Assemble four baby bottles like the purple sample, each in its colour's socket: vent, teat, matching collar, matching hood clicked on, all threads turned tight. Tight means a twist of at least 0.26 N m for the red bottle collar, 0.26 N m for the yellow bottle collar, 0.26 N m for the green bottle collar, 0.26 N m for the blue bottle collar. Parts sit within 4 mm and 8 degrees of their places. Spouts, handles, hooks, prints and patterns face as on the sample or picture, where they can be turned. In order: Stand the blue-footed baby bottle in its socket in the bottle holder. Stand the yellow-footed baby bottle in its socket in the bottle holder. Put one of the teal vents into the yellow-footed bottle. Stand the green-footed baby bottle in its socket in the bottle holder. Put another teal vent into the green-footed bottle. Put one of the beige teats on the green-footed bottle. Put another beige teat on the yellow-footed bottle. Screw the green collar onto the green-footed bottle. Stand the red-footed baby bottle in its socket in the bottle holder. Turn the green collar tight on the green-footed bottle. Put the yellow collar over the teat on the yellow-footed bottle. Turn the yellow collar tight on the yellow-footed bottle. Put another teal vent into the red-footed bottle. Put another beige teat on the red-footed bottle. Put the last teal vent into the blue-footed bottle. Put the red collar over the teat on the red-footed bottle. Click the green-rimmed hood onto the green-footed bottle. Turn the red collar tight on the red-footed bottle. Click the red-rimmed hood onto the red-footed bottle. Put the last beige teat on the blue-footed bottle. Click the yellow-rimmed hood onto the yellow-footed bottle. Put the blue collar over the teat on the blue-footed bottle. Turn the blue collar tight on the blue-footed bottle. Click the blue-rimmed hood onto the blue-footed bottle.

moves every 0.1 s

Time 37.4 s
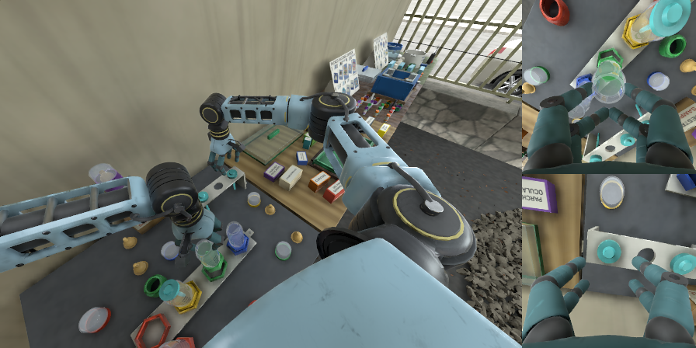C549 R465621366500600500449500414061t519461631i519539631m481538631r481462631e538558341 L461616293500600500400500496034t519524631i519474631m481494626r481506625e402548247

R500519498t500505500i500495500m500495500r500505500 L499509489501501501500e497499497
R500525498t500505500 L499514489
R500524498i500496500m500496500r500504500 L499517493
R500519498t500508499i500487498m500487498r500513498 L499518496
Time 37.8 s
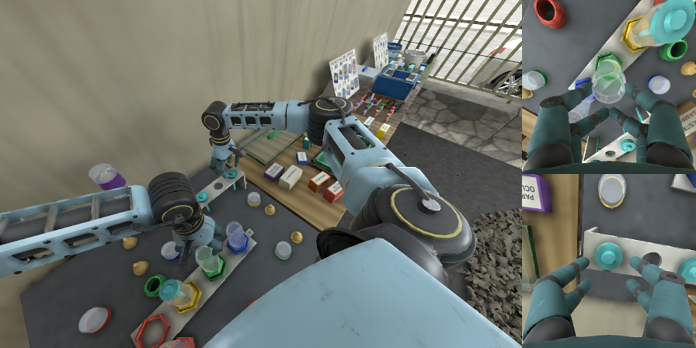C549 R465628365500600500449500414051t519466631i519534631m481533631r481467631e537561341 L461620291499600501400499497034t519524631i519474631m481494626r481506625e401548246

R500513498500500500500t500501500i500499500m500499500r500501500 L500518498
Rt500499500m500502500r500498500 L500515498
L500511499
L500507499
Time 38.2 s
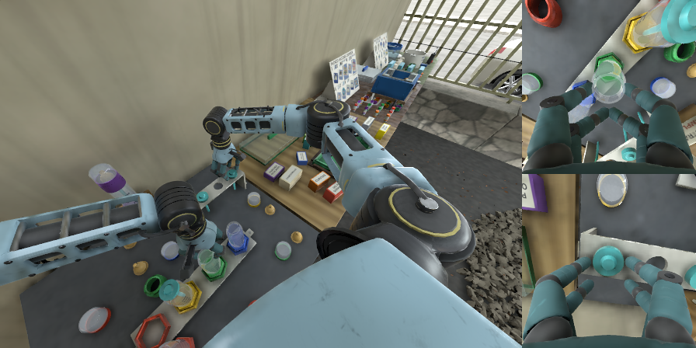C549 R465631365500600500449500414045t519468631i519530631m481531631r481469631e536562341 L461625290499600500400499497034t519524631i519474631m481494626r481506625e401551247

Rt500498500i500504500
Ri500505500
hold
hold
